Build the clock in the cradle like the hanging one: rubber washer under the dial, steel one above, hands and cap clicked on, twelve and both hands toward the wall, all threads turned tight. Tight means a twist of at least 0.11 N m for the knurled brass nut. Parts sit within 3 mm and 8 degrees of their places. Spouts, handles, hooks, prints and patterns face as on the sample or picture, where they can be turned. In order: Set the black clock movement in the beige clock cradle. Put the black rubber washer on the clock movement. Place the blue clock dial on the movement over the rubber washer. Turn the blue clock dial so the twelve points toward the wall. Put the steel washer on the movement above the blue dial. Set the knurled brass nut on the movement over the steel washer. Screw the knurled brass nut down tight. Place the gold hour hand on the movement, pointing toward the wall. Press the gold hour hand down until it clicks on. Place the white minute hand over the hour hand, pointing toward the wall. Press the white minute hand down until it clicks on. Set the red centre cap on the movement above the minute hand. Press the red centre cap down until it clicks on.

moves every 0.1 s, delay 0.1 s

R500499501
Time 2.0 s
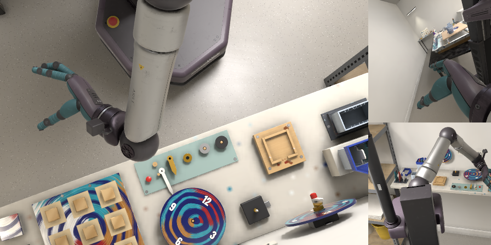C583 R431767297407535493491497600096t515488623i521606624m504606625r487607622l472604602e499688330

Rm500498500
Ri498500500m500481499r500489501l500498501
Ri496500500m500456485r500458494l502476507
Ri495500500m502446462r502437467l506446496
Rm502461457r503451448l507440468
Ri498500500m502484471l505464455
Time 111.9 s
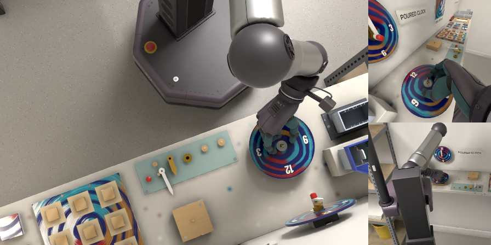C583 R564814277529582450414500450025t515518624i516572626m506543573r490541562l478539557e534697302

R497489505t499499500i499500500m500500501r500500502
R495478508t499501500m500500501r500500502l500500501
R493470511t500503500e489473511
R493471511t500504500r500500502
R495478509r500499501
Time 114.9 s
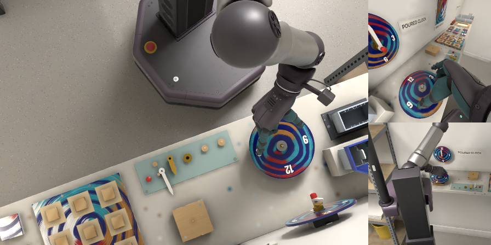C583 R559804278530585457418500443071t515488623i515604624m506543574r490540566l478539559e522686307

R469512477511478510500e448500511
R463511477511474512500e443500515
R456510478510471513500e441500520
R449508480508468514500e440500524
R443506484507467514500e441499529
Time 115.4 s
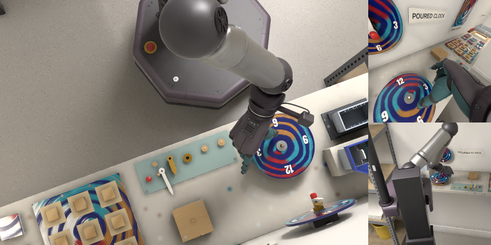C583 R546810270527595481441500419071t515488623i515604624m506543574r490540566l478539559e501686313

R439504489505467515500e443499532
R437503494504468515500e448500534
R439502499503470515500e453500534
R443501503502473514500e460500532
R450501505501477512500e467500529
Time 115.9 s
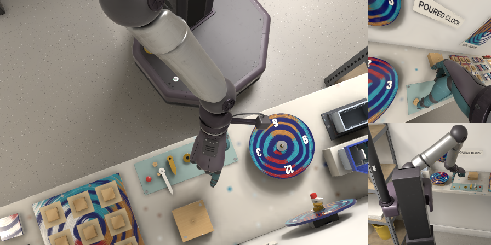C583 R521812267511599497482499402071t515488623i515604624m506543574r490540566l478539559e481686327

R459500506501481510500e475500524
R470500506501487507500
R482499504500492504500
hold
hold
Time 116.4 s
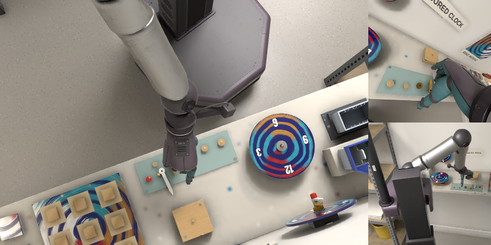C583 R506812269500600500504500400071t515488623i515604624m506543574r490540566l478539559e473686334

hold
R501500501
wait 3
R501499501
hold
hold
R501503501t500514501i500492501
R501507501t500517500i500488501
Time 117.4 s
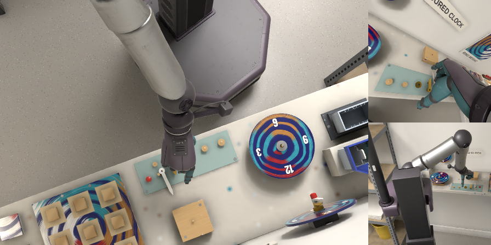C583 R506812269500600500504500400071t515488623i515604624m506543574r490540566l478539559e473686334

R501514501t500515496i500489500
R501518501t500511490i500493497
R501517501t501511485i500491488
R500512501t501511487i501488482
R500507501t501512492i501490486
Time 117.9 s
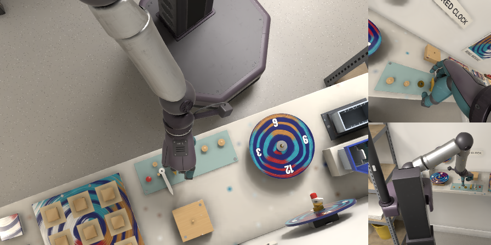C583 R507818269500600500504500400035t516514611i515583618m506543574r490540566l478539559e471692332

R500504501i502491493
Rt500503499i499501502
Rt500504499i500499499m500500498r500501498l501501499
Rt501500500i500496499m500500501r499500500l501500501
R500500501i500499498m500500501r500500501
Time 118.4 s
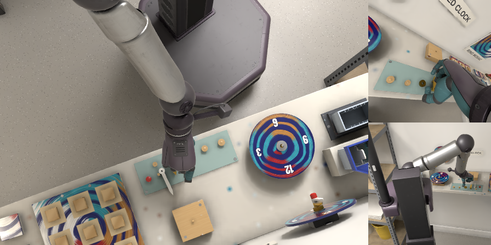C583 R506820269500600500504500400020t516524606i516575608m506543573r490540565l479539559e471693332

Rt500498501i500499500m500500501r500500501l500500501
Rt500502499i501497499m500500499r500500499l500500499
Rt499500500i500499500m500500499r499500500l500500499
Rt500503499i500497499m500500499r500500499l500500499
R501499501t500500501i500499500m500500501r500500501l500500501
Rt500502500i500497500m500500499r500500499l500500499
Rt500498501i500501501m500500501r500500501l500500501
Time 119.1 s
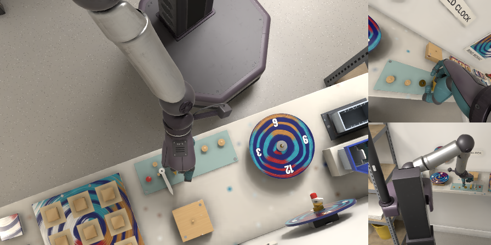C583 R506820269500600500504500400017t517524606i517570607m506543574r490540566l478539559e471693332

Rt500499500i500500501
R501502501
R501507501
R501514501
R501522501
R502523501e495525494
R502519501500499500500e495521496
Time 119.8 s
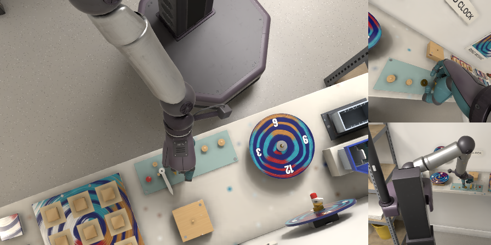C583 R507825269500600500504500400018t517524606i517570608m506543575r490540566l478539560e469699330

R501512501e497513498
R500507501e498508499
Re499505499
R501502501
hold
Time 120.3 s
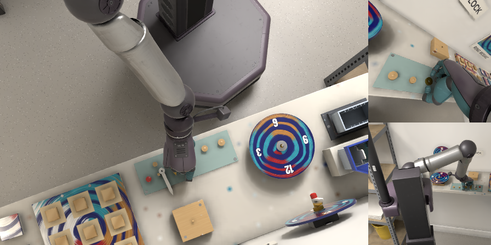C583 R507829269500600500505500400018t517524606i517570608m506543575r490540566l478539560e468703329

hold
hold
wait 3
Rt501505500i501495500
hold
Ri500495500
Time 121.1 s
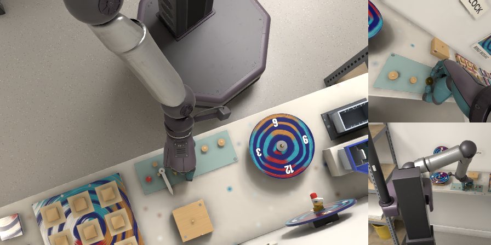C583 R507830269500600500505500400012t517527606i518566608m506543575r490540566l478539560e468703329

Rt500502500i500495500
Ri500495500
Ri500499500
Rt500500499i500499499m500500499r500500499l501500499
R500500501t500503498i501496497m500500497r500500497l501500497
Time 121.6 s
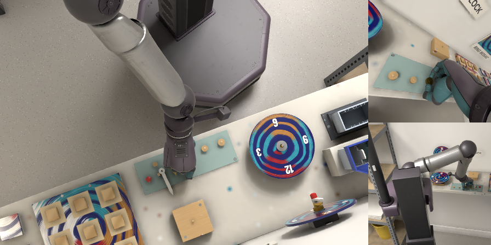C583 R507829269500600500505500400009t517529606i518563608m506543574r490540566l479539560e468703329

Rt500504498i501494497
Rm500500497r500500497l501500497
R500497501t500505499i501493498m500500497r500500497l501500497
R500494501m500500497r500500497
R501490501t500505498m500500497r500500497l500500498
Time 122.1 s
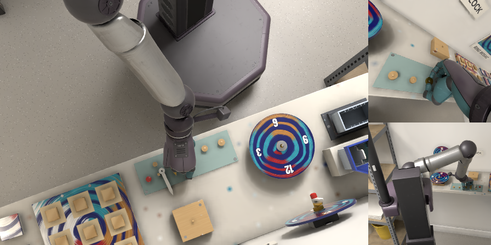C583 R507829269500600500505500400007t518530606i518562608m506543569r490540561l479539555e468703329

R501484501m500500497r500500497l500500498e504485503
R501481501e506481503
R501481501i501493496m500500497r500501498l500501498e505482504
R500486501e504486503
R501492501e502492502
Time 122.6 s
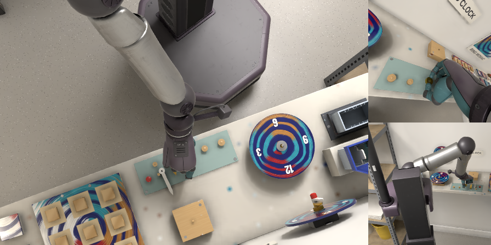C583 R507823269500600500505500400007t518531606i518562609m507544565r490540558l479540552e470697331

Rm500501498r499501499l500501499e502495500
Re500500500
hold
Rr500502499l500501500
R500499501
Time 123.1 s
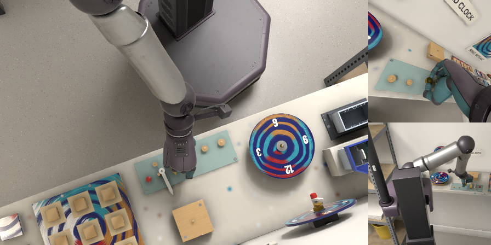C583 R507822269500600500505500400008t518531606i518562609m507545563r490543556l478542551e470696331

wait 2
R505497501500499501500
R510495502500497501500
R521490503500493500500
R531485505500490500500
R543479506500486500500e516483494
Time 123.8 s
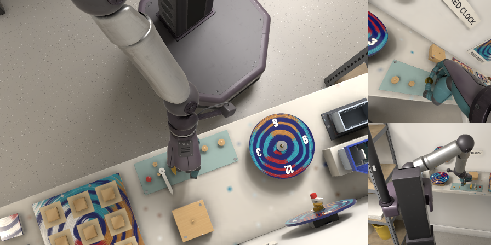C583 R512820270500600500511500401008t518531606i518562609m506545563r490543556l478542551e473693330

R552475508500483500500
R558473508500480500500
R561472509500479500500
R562474509500479500500
R563476509500479500500
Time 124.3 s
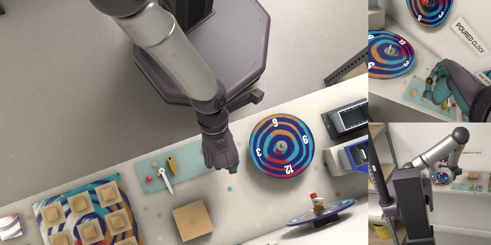C583 R534810272499600500536500407008t518531606i518562609m506545563r490543556l478542551e483684326

R564482509500479500500
R564487509500480500500
R559494509500482499500
R550498507500485499500
R534501505500489499500
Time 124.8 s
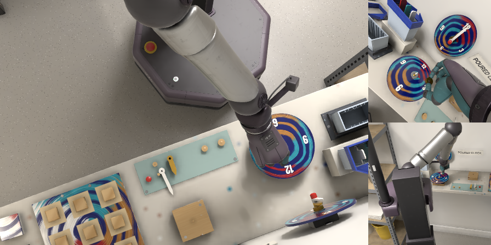C583 R559805274500600500559500420008t518531606i518562609m507545563r490543556l478542551e497680319

R520503504500493500500
R509503503
hold
R502501501
hold
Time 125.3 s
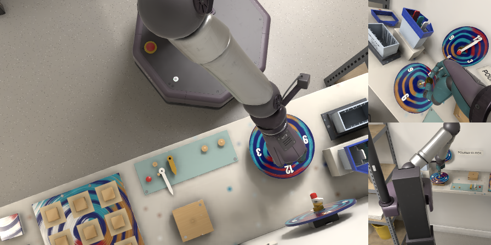C583 R564806275500600500564500423008t518531606i518562609m506545563r490543556l478542551e500681317

hold
R500500501
hold
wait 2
Rt499504498i502492495
hold
